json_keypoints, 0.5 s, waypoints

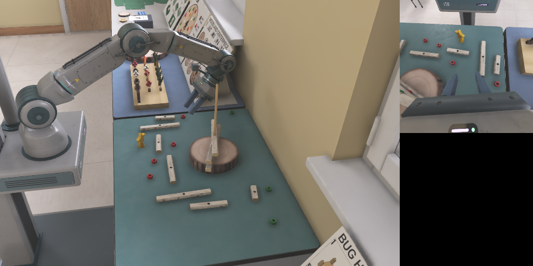R 579 112 117, -61 -14 -78, -21 98 -1, 42. Camera 384 -1112 910, 15 79 -59, 98 -18 2
{"arm": {"points": [652.4, 128.8, 210.7, 585.7, 81.8, 117.5, 572.6, 142.0, 116.9]}}

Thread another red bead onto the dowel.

{"arm": {"points": [647.7, 159.3, 155.5, 557.5, 163.8, 70.7, 581.5, 220.6, 70.6]}}
